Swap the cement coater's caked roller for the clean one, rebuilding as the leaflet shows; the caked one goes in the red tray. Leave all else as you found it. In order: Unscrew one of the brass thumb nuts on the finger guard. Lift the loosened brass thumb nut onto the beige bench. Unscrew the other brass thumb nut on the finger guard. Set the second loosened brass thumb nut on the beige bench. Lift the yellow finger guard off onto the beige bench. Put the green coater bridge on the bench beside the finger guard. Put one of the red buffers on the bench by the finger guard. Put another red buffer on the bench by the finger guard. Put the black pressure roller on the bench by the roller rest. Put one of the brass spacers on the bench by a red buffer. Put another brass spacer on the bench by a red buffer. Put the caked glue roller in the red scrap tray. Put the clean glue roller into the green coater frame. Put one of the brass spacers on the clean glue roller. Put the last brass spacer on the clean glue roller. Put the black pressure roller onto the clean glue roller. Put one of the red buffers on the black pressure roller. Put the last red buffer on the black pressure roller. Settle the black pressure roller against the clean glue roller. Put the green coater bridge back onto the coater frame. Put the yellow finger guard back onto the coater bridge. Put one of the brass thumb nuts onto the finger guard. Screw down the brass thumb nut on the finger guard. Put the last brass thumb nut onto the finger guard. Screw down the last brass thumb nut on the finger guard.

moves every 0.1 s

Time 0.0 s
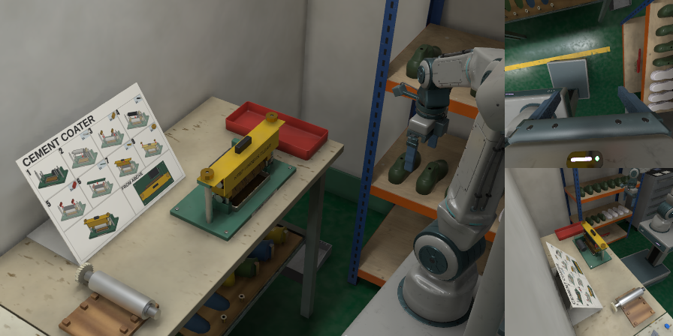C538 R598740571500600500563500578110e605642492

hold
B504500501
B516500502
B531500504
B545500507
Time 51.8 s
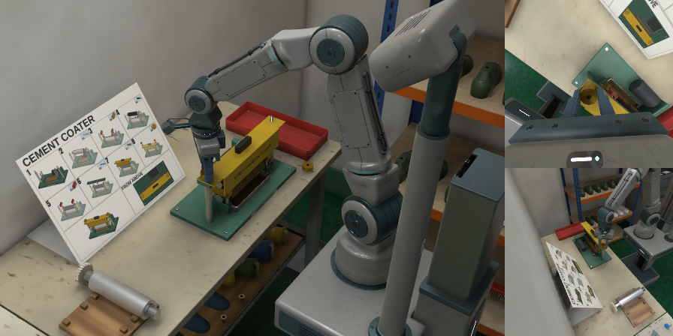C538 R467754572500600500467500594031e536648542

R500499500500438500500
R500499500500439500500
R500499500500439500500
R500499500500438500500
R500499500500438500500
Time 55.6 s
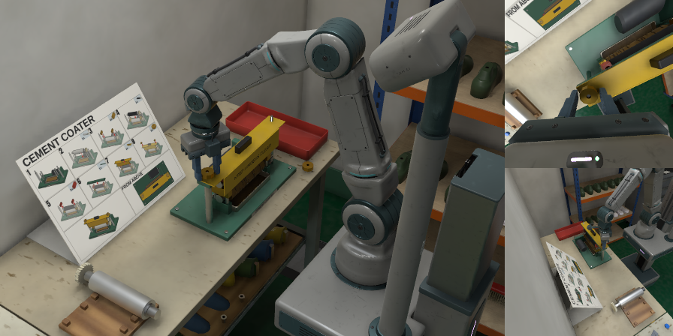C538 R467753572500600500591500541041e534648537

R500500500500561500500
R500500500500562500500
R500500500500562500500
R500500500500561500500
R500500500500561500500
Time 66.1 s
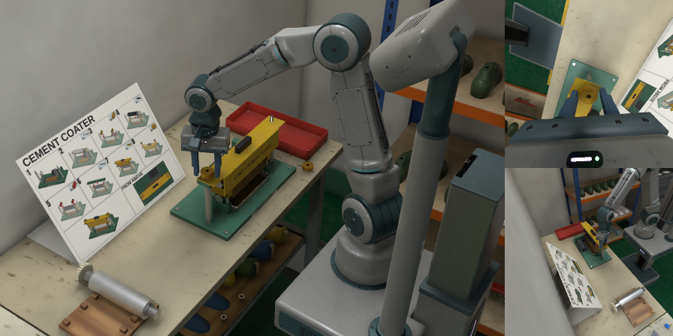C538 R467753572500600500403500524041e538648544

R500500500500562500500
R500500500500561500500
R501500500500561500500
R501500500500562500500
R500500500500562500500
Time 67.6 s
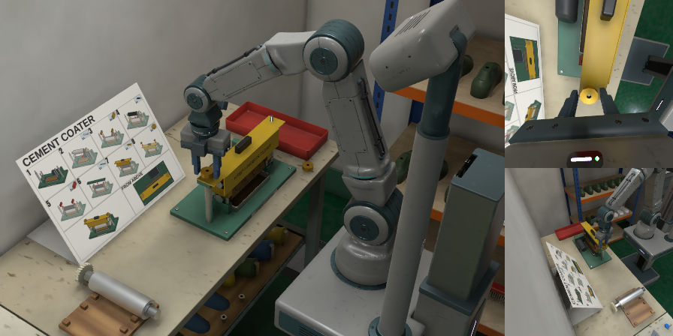C538 R467753572500600500594500465041e533647534

R500500500500561500500
R500500500500562500500
R501500500500562500500
R501500500500557500500
R500500500500536500500
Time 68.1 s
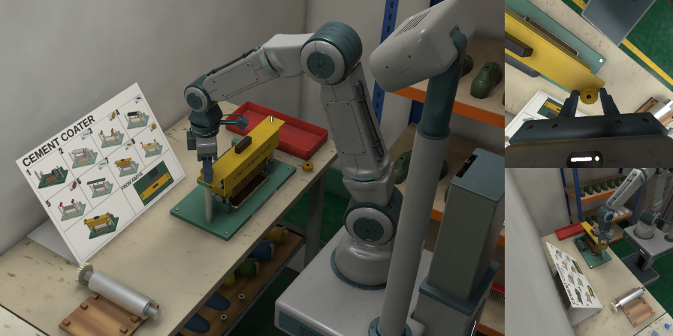C538 R467753572500600500510500400041e531647532

R500500500500513500484
R500500500500496500500
R500500500500486500500
R500500500500468500500
R500500500500451500492
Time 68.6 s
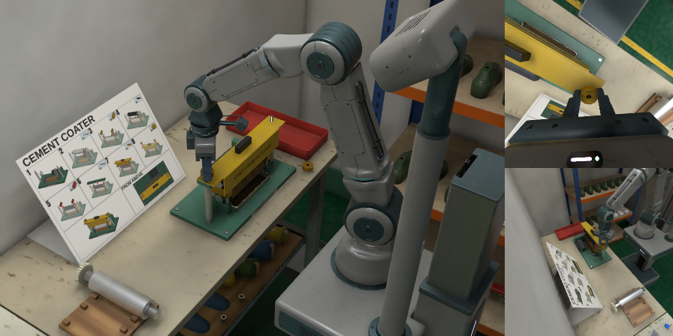C538 R467753572500600500511500401031e531647532

R500500500500443500500e504500508
R500500500500443500500
R500500500500443500500
R500500500500442500500
R500500500500442500500
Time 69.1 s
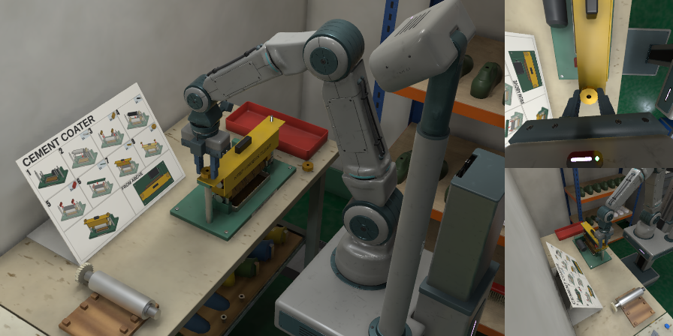C538 R467753572500600500587500450031e533647535

R500499500500442500500
R500499500500442500500
R500499500500442500500
R500499500500442500500
R500499500500442500500
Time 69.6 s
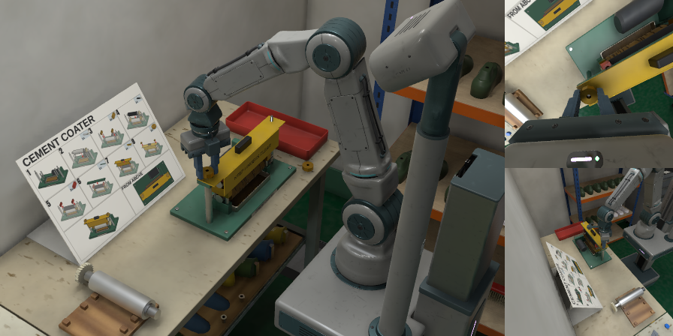C538 R467752572500600500580500560031e534647537

R500499500500442500500
R500499500500442500500
R500499500500442500500
R500499500500443500500
R500499500500443500500
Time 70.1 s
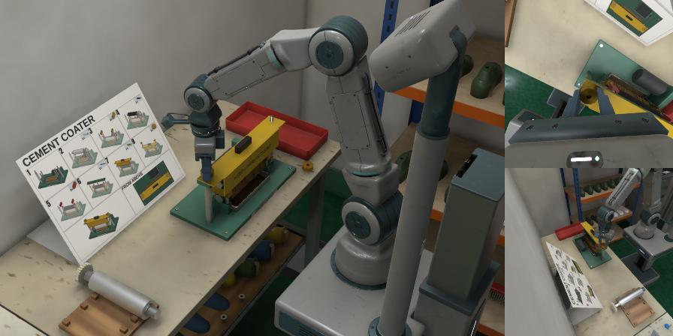C538 R467752572500600500498500600031e536648540

R500499500500442500500
R500499500500442500500
R500499500500442500500e505501510
R501500500500442500500
R501500501500446500500
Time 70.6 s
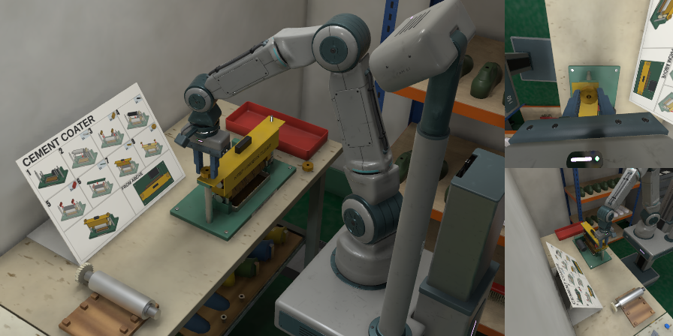C538 R467752572500600500408500539031e538648544

R500498500500466500500
R500496500500487500500
R500496500
R500497500
R500498500
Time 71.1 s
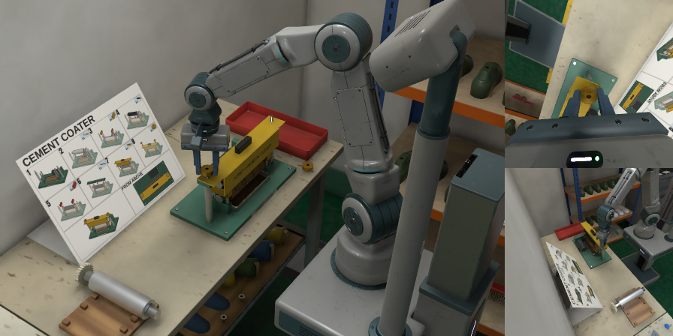C538 R467751572500600500400500509031e539648545

hold
hold
hold
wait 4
R501489500
R501479498500502500500
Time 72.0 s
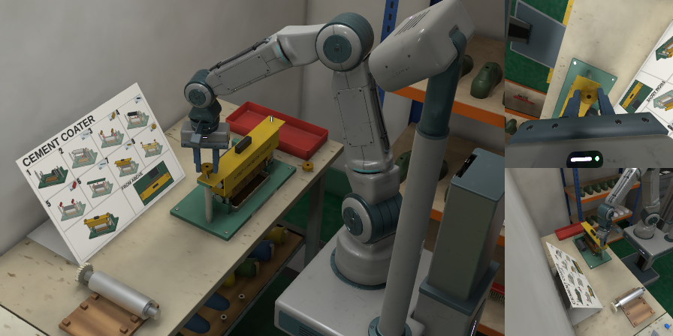C538 R467748572500600500400500509031e539648544

R504479492500508500500
R507488485500516500500
R510500476500524500500
R513509470500529500500
R514516468500532500500
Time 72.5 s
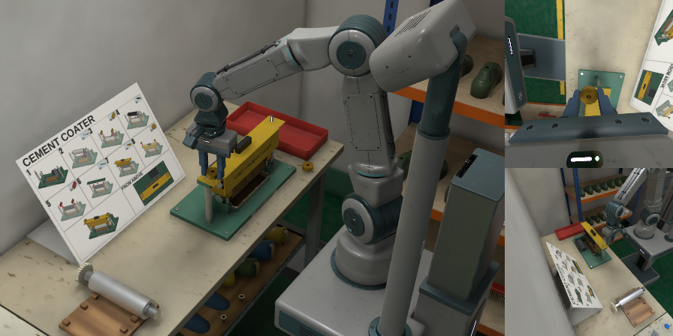C538 R472746560500600500411499546031e544645535

R514522468500533500500
R513531469499532500500
R512540472499528500500
R509548481500520500500
R505553489500512500500
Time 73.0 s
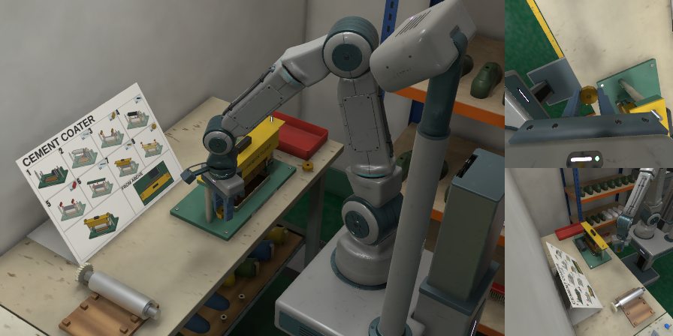C538 R477767547500600500442500582031e541645534

R502555495500506500500
R500554498
R500549499500500501500
R500541499
R500528500
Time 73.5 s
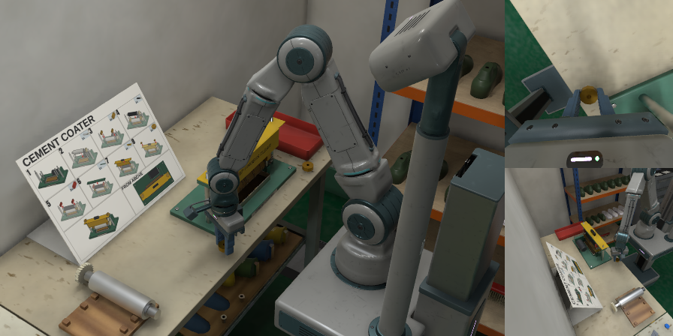C538 R478793546500600500445500584031e520655545

R500517500500500500500
R500508500
hold
hold
R500502500
R500501500500500500515
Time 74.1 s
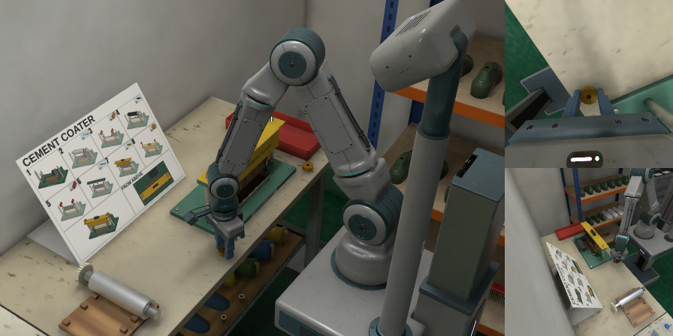C538 R478795546500600500445500584032e517657546

hold
R500499500
hold
R500496500
R500485500
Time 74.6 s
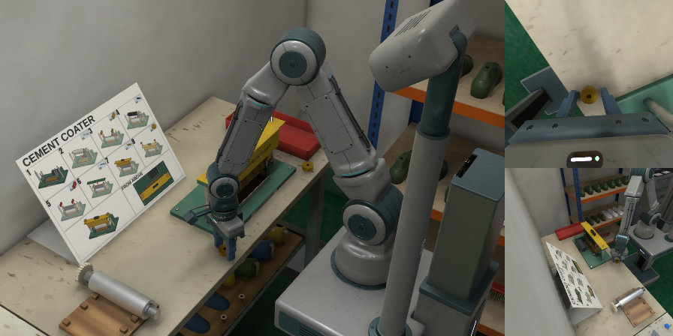C538 R478794546500600500445500584046e517657546

R500471501
R501457501
R501448500
R501444500
R501443501500500500530
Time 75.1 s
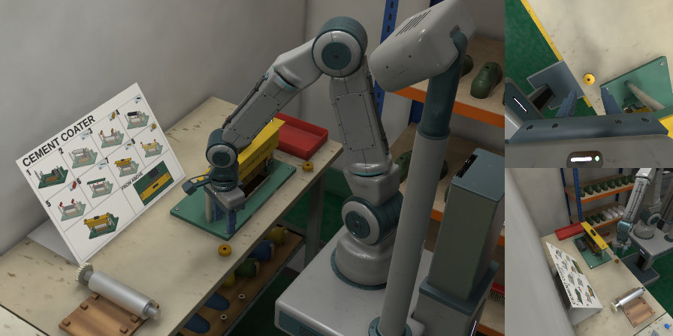C538 R478769546499600500445499584047e536647538

R501445505500503500500
R502448510500507499500
R504456523499514499500
R506463537499521500500
R508472548500528500500
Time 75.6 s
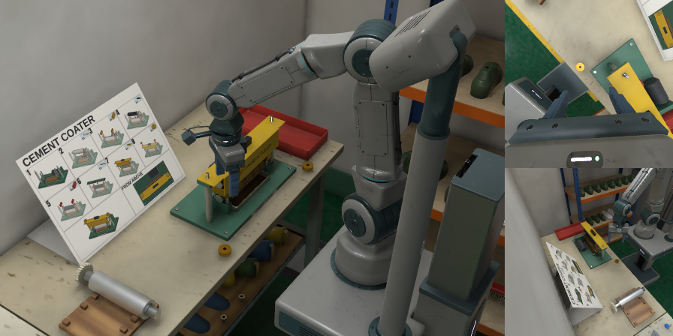C538 R480745558499600500467500594076e550643525

R510480552500532499500
R510487555500533499500
R510491556500533500500
R511494555500533500500
R510495553500532500500
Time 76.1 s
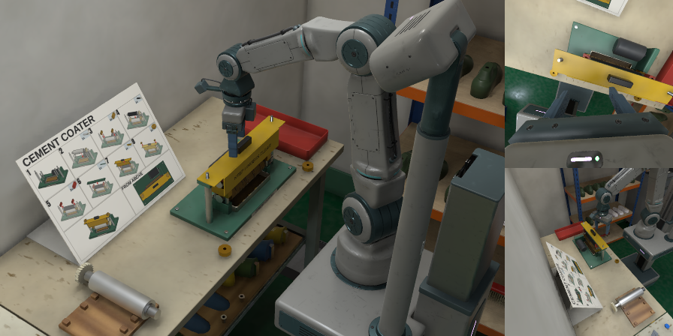C538 R486739583499600500521500598076e549644533

R509497547500528500500
R507499539501523500500
R505504527501516500500
R503507517500510500500
R501505508500505500500
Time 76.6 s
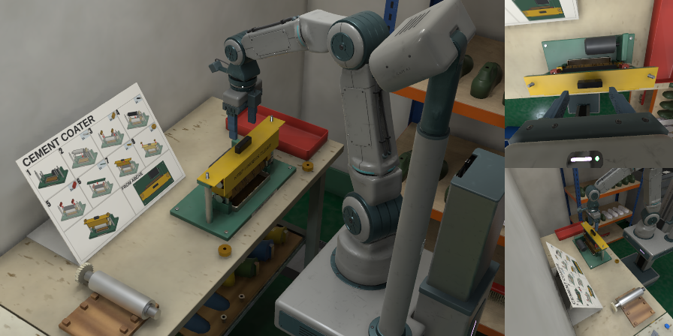C538 R490740602500600500556501583076e546646543

hold
R500500500
hold
hold
hold
hold
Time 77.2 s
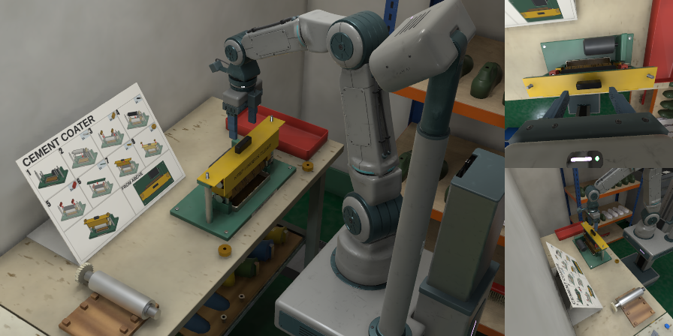C538 R490740602500600500556500583076e545646543

R500509500
R501519500
R501526500
R500527500
R500523500
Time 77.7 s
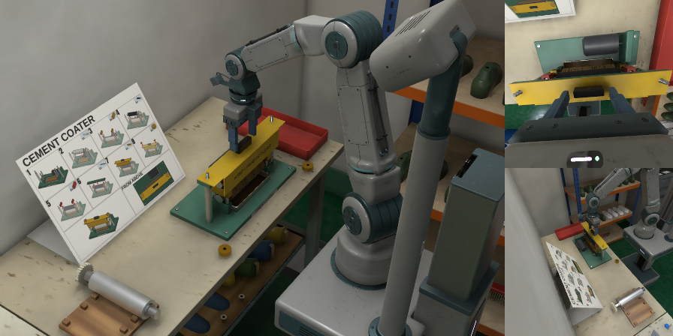C538 R490751602500600500556500583076e543648547

R500516500
hold
R500502500
R500500500
R500500500500500500474
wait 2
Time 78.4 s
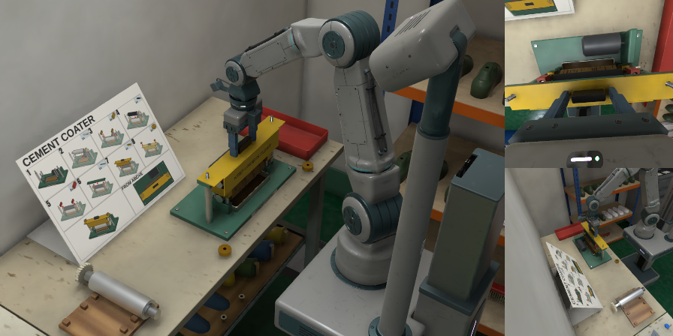C538 R490754602500600500556500583076e542648549

hold
hold
hold
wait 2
R500488500
R500476500
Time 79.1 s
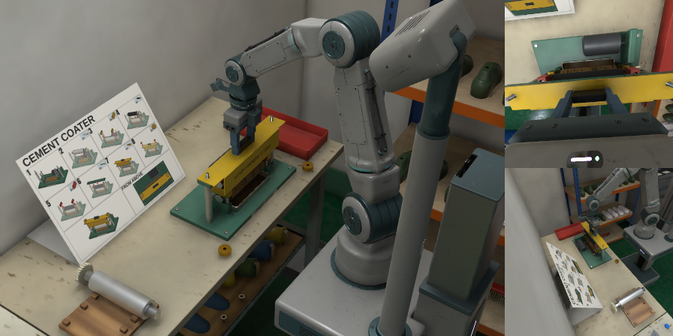C538 R490754602500600500556500583059e543648548

R501466500
R500464499500499499500
R497468494499496498500
R492475486498492496500
R486485474497485493500
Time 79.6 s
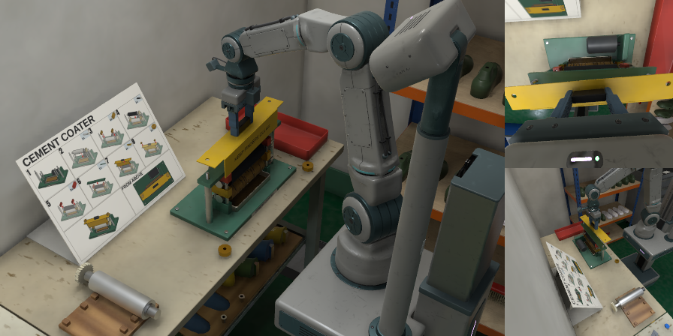C538 R489737599502600499551500586059e545646542

R479492463496478490500
R476498456496473487500
R474501454497472485500e478507509
R474503454498471485500e474509509
R473503455499471486500
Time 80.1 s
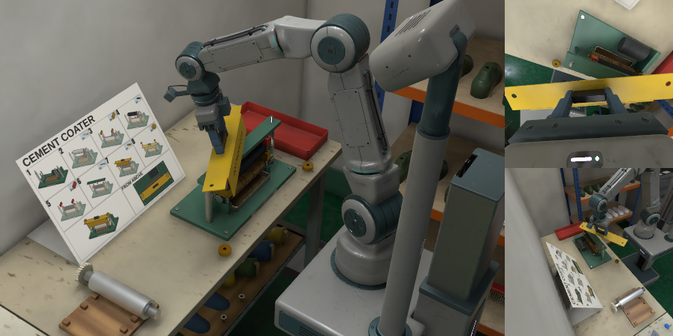C538 R476736578527596499506499600059e536648544

R473503455501471486500
R473503456503472486500
R473504457504472486500
R472505458505472486500
R471508459507472487500
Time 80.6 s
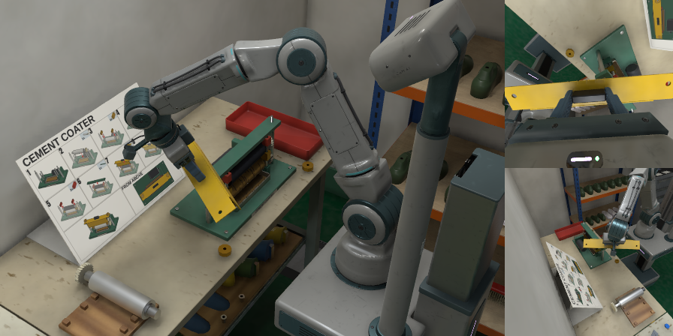C538 R461738555545586524455499589059e516656542

R471512459508472489500
R472518461509473490500
R474524465509476492500
R480533474507482494500
R487540483504488496500
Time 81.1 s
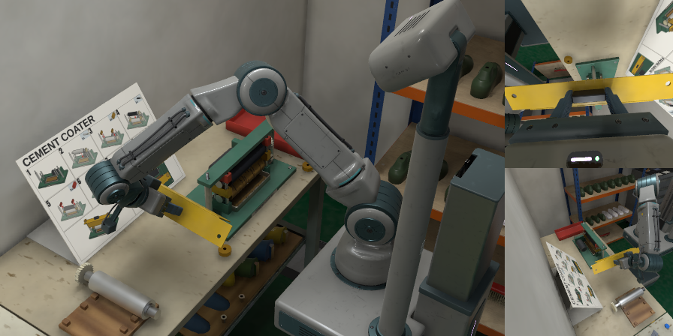C538 R447747537542573554422499562059e496668532

R494548492502494498500e476525498
R498553498
R500555500
R501554500
R501548500
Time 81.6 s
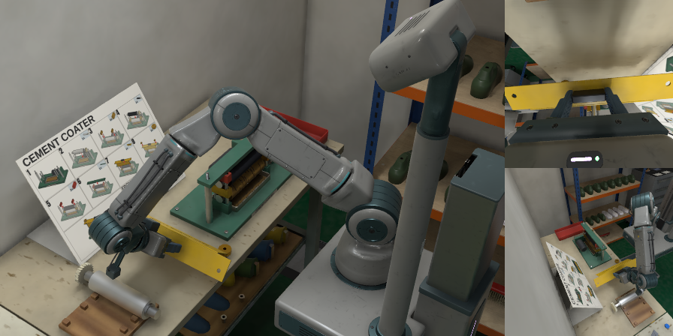C538 R444777534540570559417500556059e484682532

R500540500
R500527500
R501517500
R501507500
hold
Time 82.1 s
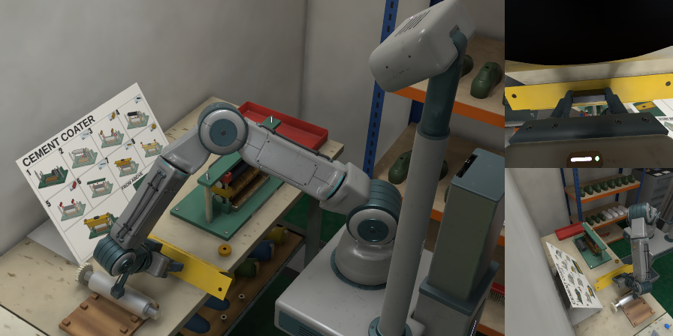C538 R445791534540570559417500556059e478690531

hold
R499501500500500502517
R499500500
R500499500500500501500
R501496500
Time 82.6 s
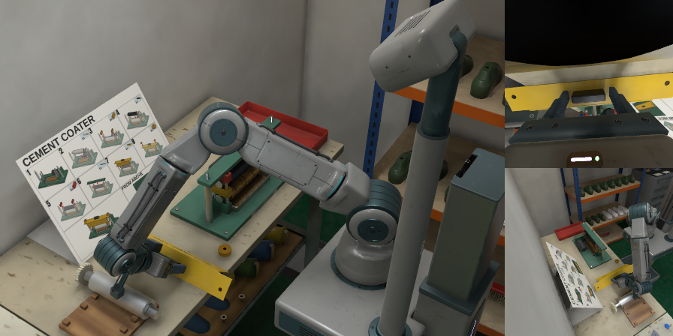C538 R445790534539570559417500556076e479690531

R501487500e505493504
R500475500
R500463501
R501455502
R505452508498500501500
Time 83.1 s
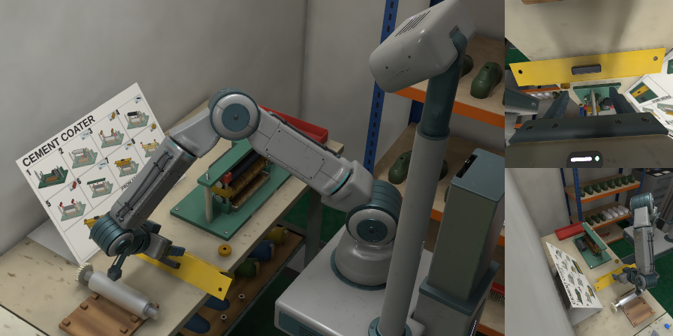C538 R445774535539571559417499556076e484681532

R510454516496500503500
R517460527493500505500
R522468535491500506474
R525476541489500506500e550465525
R526481542488500507500e552470522
